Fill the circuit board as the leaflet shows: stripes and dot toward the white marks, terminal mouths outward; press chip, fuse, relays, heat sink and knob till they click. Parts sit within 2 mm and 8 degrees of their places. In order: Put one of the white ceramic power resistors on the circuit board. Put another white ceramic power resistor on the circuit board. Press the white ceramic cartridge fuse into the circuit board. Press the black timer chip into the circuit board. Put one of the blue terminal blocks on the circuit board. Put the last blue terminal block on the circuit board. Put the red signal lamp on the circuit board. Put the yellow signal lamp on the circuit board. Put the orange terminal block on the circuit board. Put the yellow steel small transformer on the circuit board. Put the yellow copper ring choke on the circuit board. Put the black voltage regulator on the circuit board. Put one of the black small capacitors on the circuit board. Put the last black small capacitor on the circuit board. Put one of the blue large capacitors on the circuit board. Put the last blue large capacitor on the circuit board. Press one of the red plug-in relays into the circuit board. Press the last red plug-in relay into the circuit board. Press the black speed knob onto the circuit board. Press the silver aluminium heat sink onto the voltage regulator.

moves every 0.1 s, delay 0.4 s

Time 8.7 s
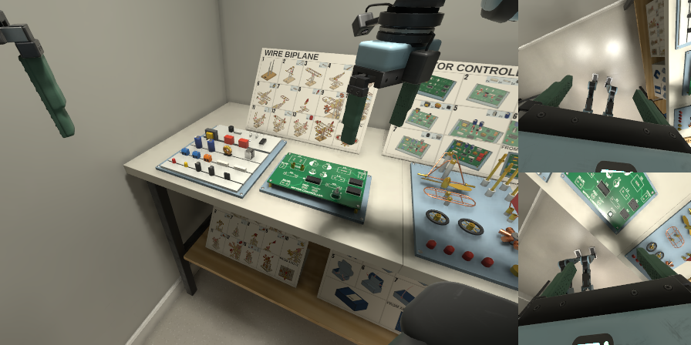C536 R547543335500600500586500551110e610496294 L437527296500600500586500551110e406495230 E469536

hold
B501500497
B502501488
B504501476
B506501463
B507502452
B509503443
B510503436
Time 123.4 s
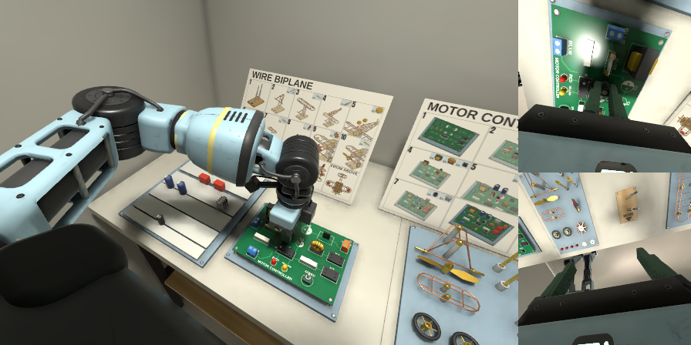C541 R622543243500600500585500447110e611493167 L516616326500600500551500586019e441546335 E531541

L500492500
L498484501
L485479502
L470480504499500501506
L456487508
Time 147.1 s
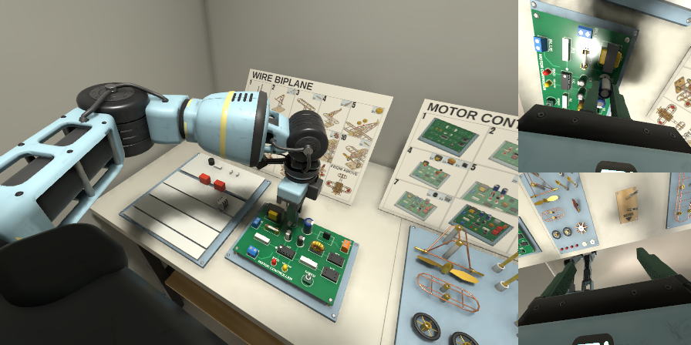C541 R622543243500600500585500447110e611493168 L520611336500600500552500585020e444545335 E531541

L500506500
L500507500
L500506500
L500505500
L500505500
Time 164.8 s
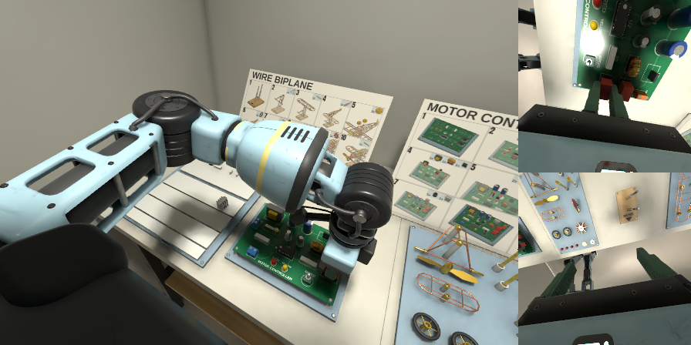C541 R622543243500600500585500447110e611493168 L536613304500600500552500585017e464547331 E531541

L500515501
L500517501
hold
hold
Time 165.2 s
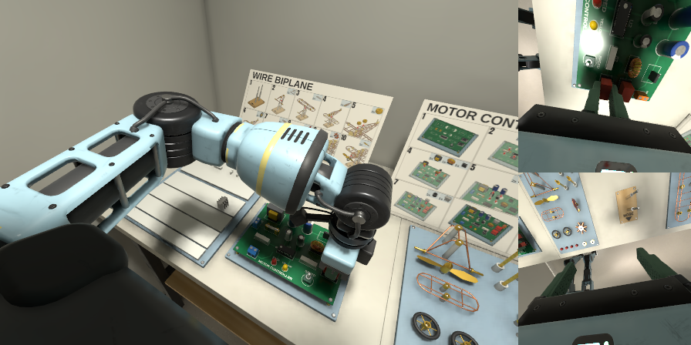C541 R622544243500600500585500447110e611493168 L536614305501600500552499586017e464548331 E531541

L500509501e501500500
L500503501
L500500500
L500498500
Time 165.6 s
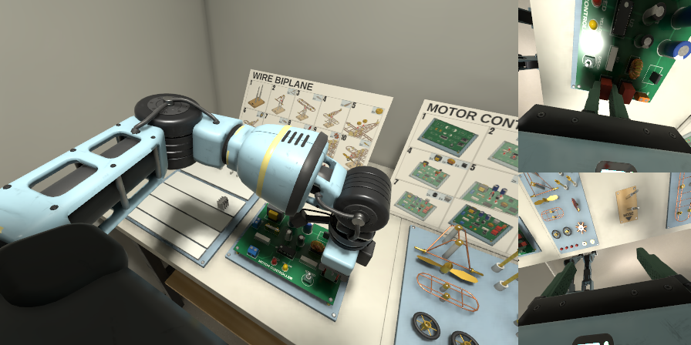C541 R622544243500600500585500447110e611493168 L536615305500600500552500586017e465548331 E531541

hold
hold
L500498500500500500510
L500498500500500500507
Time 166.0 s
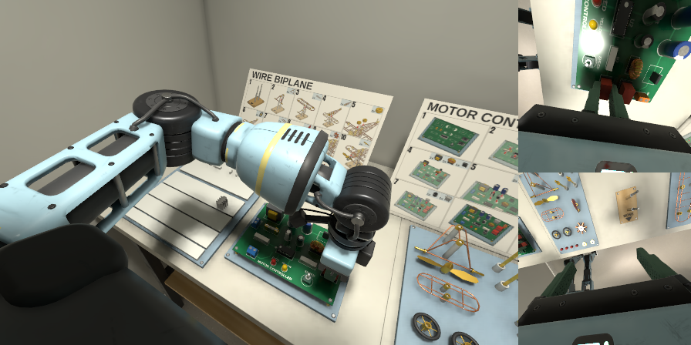C541 R622543243500600500585500447110e611493167 L536615304500600500552500586017e464546331 E531541

hold
hold
L500496500
L500489500
L496482505
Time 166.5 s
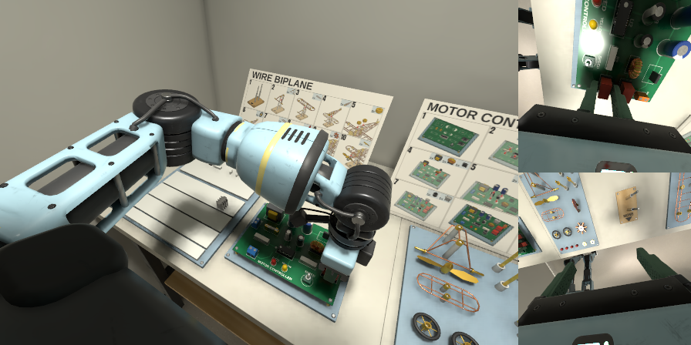C541 R622543243500600500585500447110e611493168 L536614304500600500552500586024e464546331 E531541

L488480515
L479483526500500500508
L471491535
L467497541
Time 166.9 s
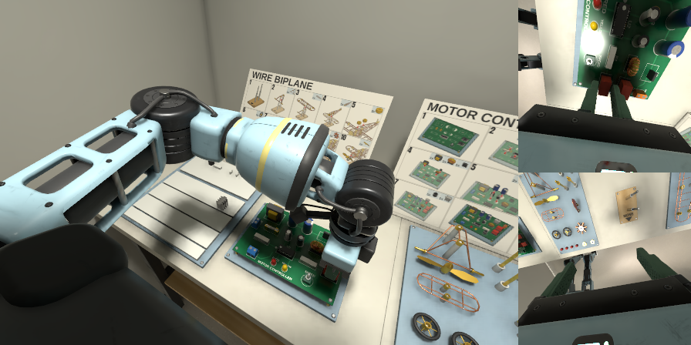C541 R622543243500600500585500447110e611493168 L535610305500600500552500586024e463544331 E531541

L466500543
L466500542
L467500542e465497500
L467500542e468497498
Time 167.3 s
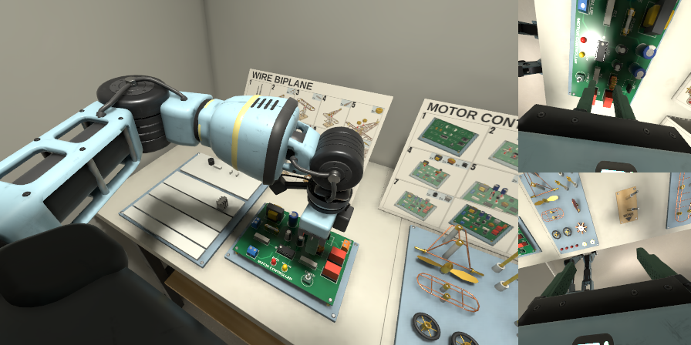C541 R622543243500600500585500447110e611493167 L524605319500600500552500586032e448542334 E531541

L466500542e470499497
L466500543
L466501543
L467500542
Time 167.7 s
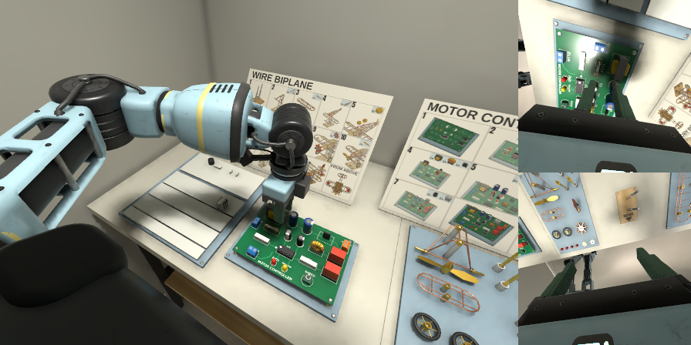C541 R622543243500600500585500447110e611493168 L509605338500600500552500586032e432541334 E531541

L466500542
L466500542
L467500542
L467500542e495498499
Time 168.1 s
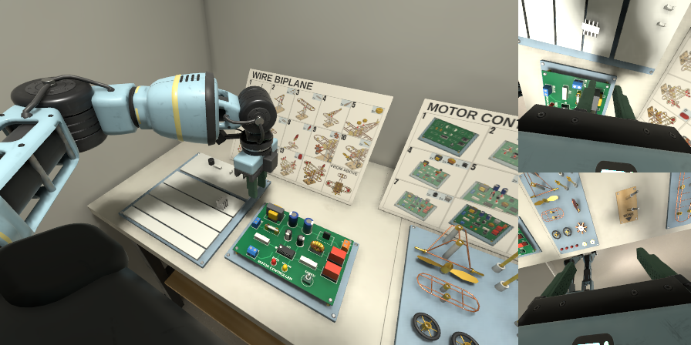C541 R622543243500600500585500447110e611493168 L495605356500600500552500586032e421542333 E531541

L467500542
L467501542
L467503542
L470508538
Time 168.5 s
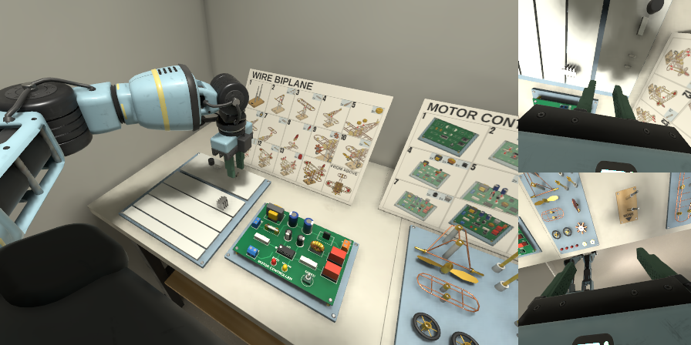C541 R622543243500600500585500447110e611493167 L480605375500600500552500586032e417543331 E531541

L475514532
L482518523
L490518514
L496514507
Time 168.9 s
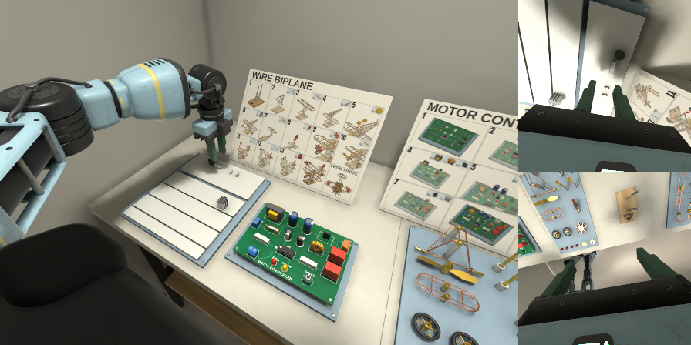C541 R622543243500600500585500447110e611493168 L466607392500600500552500586032e419544332 E531541

L499507502
hold
hold
L500504500
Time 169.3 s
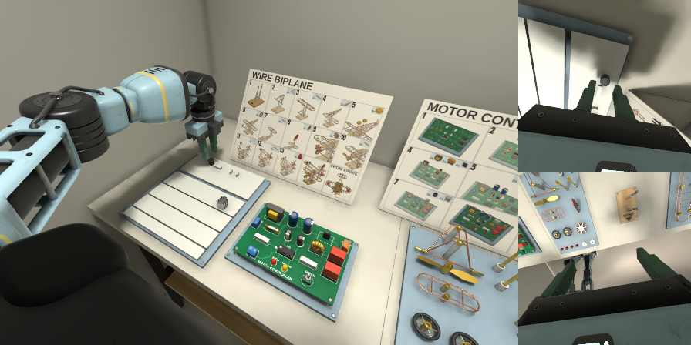C541 R622543243500600500585500447110e611493167 L460614399500600500552500586032e423548333 E531541

L500509500
L500513500
L500514500
L500511500
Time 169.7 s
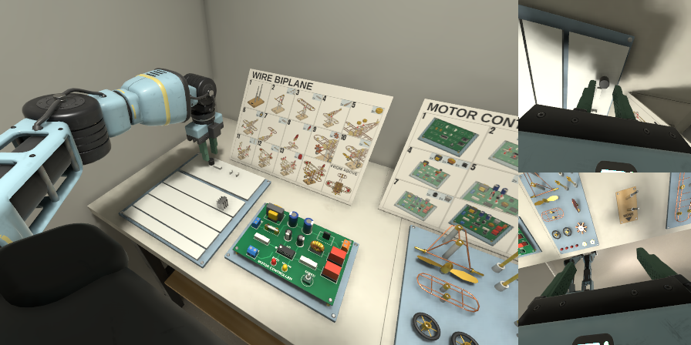C541 R622543243500600500585500447110e611493168 L460615400500600500552500586032e423548333 E531541

L500507500
hold
hold
L501500500500500500477
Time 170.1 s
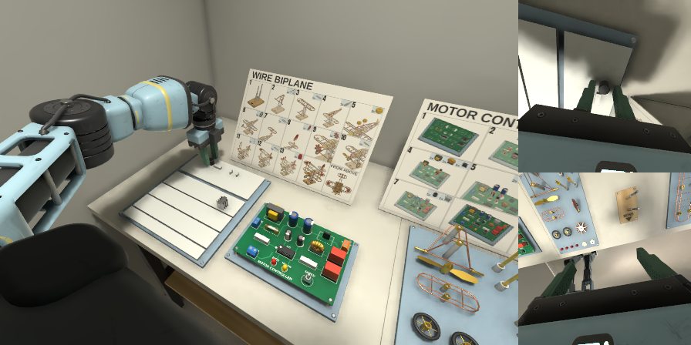C541 R622543243500600500585500447110e611493168 L460620400500600500552500585032e424551333 E531541

hold
hold
hold
hold
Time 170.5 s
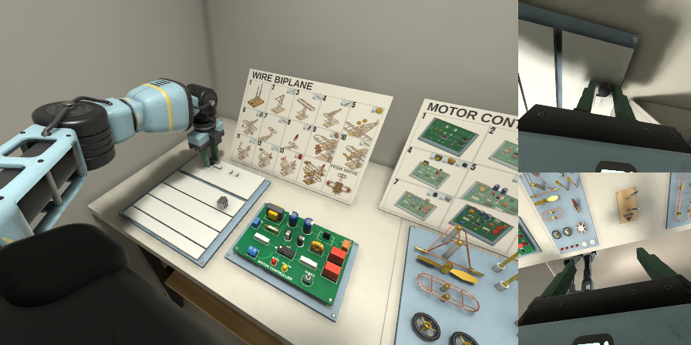C541 R622543243500600500585500447110e611493168 L460621400500600500552500585030e424551333 E531541

hold
L501488498
L503475494
L510466484
L517466472
L524475462e481485495
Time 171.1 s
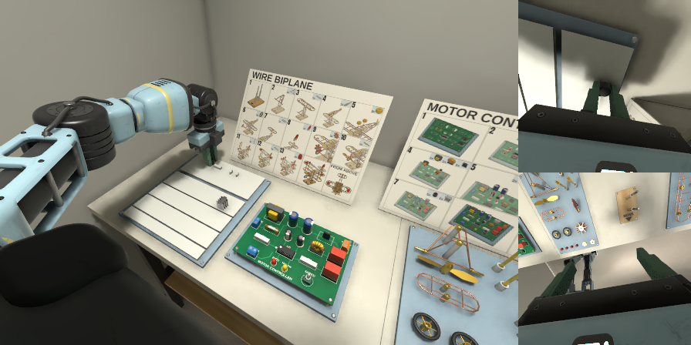C541 R622543243500600500585500447110e611493168 L461620399500600500552500585019e424550333 E531541

L529487456e485489495
L531496453
L531499453
L531501452
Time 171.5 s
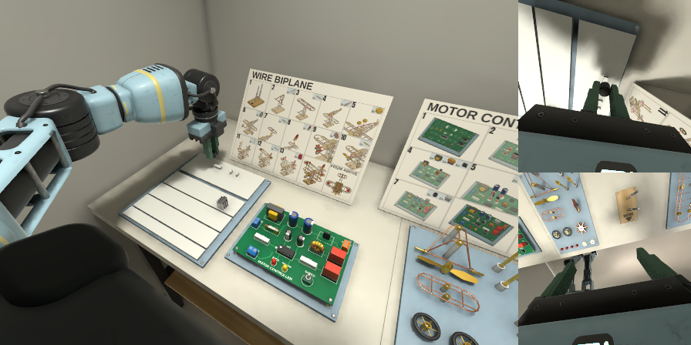C541 R622543243500600500585500447110e611493168 L466607391500600501552499586019e416543331 E531541

L531501452
L531501452
L531500453e514497504
L531500453e519496505
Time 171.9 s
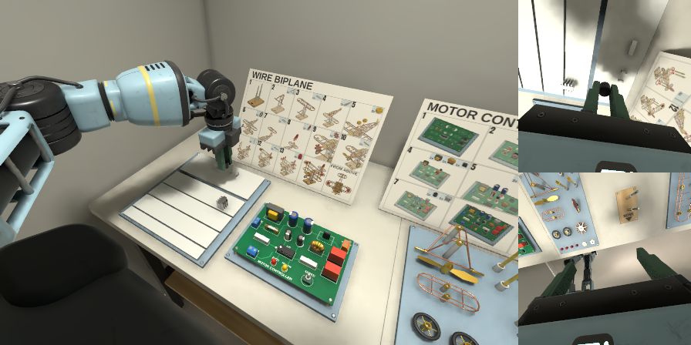C541 R622543243500600500585500447110e611493167 L479604370500600501552499586019e413542330 E531541

L531500453e521497505
L531501452
L532500453
L531501453
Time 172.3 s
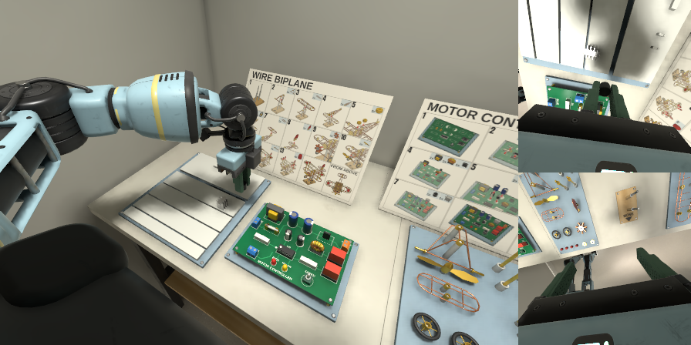C541 R622543243500600500585500447110e611493168 L492605350500600501552499586019e419541332 E531541

L531500453
L530501453e539498502
L529502455
L526503461
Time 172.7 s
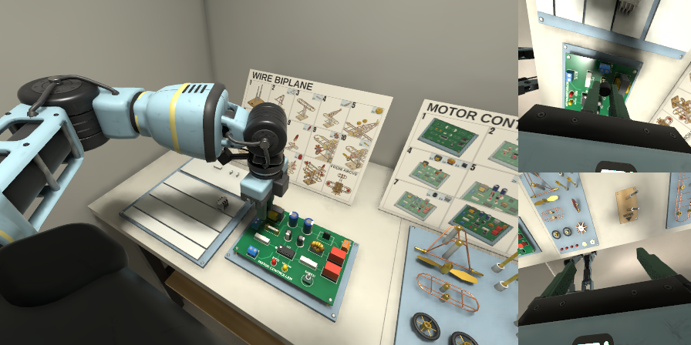C541 R622544243500600500585500447110e611493168 L506605329500600500552500586019e431542334 E531541

L521505469
L513508480
L506510490
L502507497
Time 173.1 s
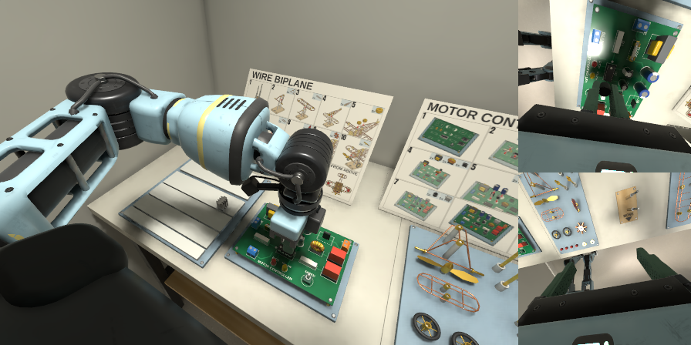C541 R622543243500600500585500447110e611493168 L519605309500600500552500586019e448541334 E531541

hold
hold
hold
L500503500
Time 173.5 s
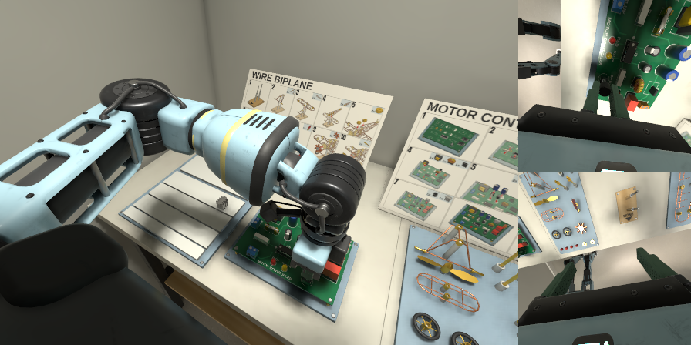C541 R622543243500600500585500447110e611493168 L523609302500600500552500586019e454544333 E531541

L500506500
L500506500
L500505500
L500504500
L500504500
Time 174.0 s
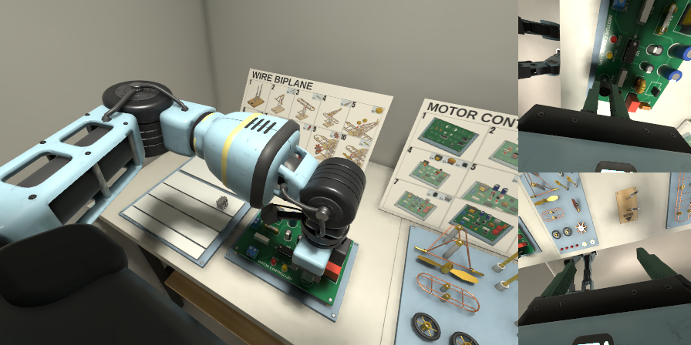C541 R622543243500600500585500447110e611493168 L524610302500600500552500586019e454544333 E531541

hold
hold
hold
L500503500
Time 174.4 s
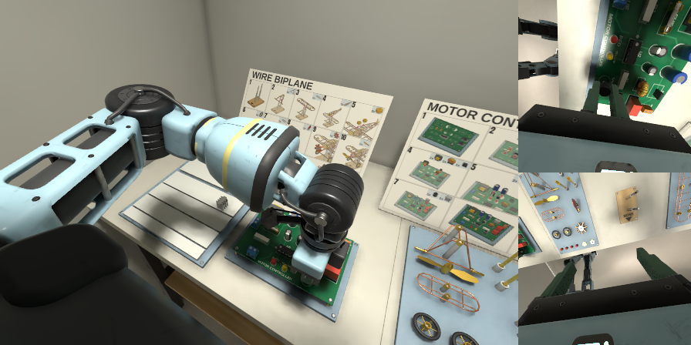C541 R622543243500600500585500447110e611493168 L524612302500600500552500586019e454545333 E531541

L500507500
L500509500
L500508500
L500512500
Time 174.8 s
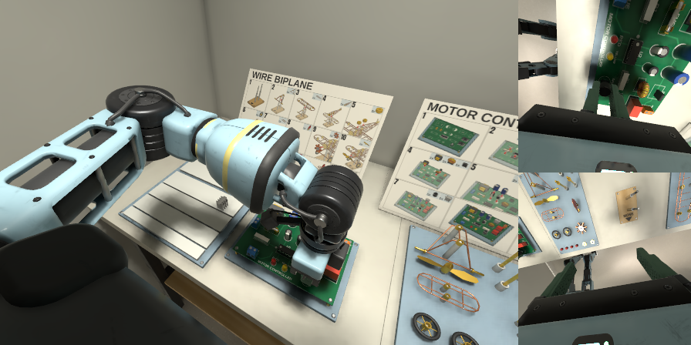C541 R622543243500600500585500447110e611493168 L524613302500600500552500586019e454546333 E531541

L500515500
hold
hold
L500509500
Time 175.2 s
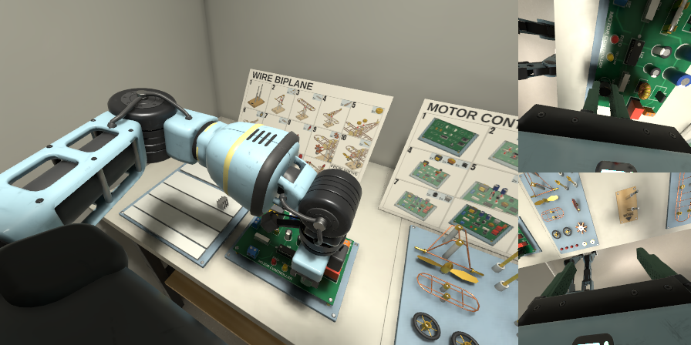C541 R622543243500600500585500447110e611493168 L524614302501600501552499586019e454547334 E531541

L500504500
L500500500
L500498500
hold
hold
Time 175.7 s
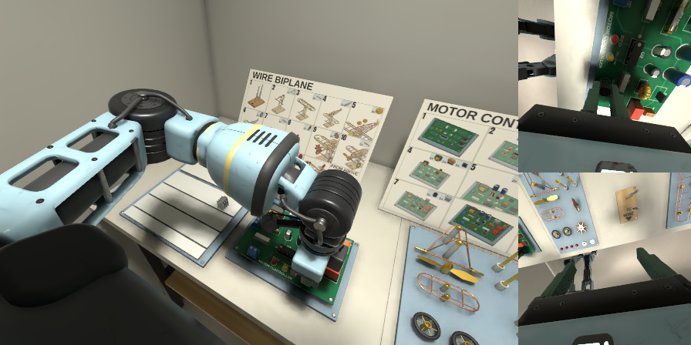C541 R622543243500600500585500447110e611493168 L524614302500600500552500585019e454547334 E531541

hold
hold
L500498500500500501510
L500498500500500501507
L500499500500500500500
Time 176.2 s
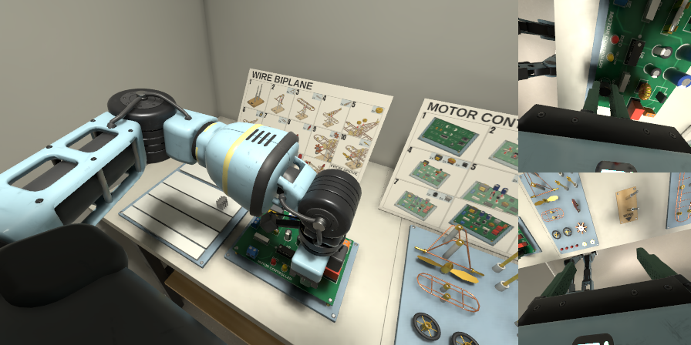C541 R622543243500600500585500447110e611493167 L523614301500600500552500586019e454547333 E531541

hold
L500496500
L500489500e500491500
L496485505500496500500e494488501
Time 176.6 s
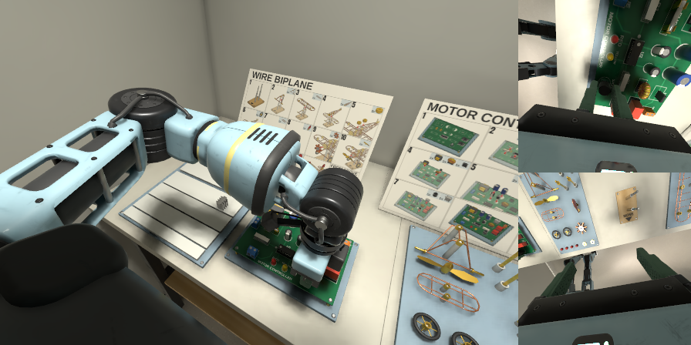C541 R622543243500600500585500447110e611493168 L524613302500600500552500586026e454547333 E531541

L488484512500489500500
L478488522500481500508
L469494531500473500500
L464499537500469500500
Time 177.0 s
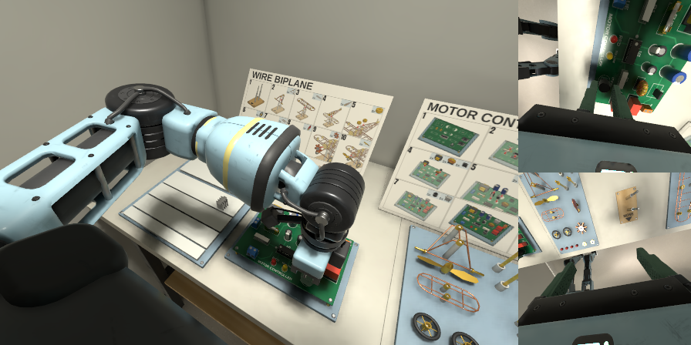C541 R622543243500600500585500447110e611493168 L523609302500600500550500587026e453544334 E531541

L464500538500468500500
L464500537500467500500e458498495
L464500537500467500500e458497493
L464500538500467500500
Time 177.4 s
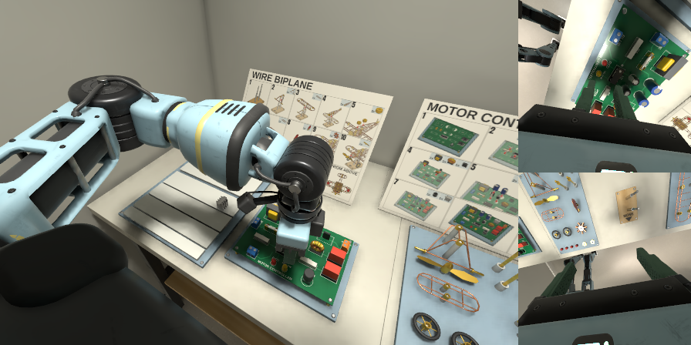C541 R622543243500600500585500447110e611493167 L511606315500600500515500599034e437542335 E531541

L464501538500467500500
L464500537500468500500
L465501536500469500500
L469504532500472501500
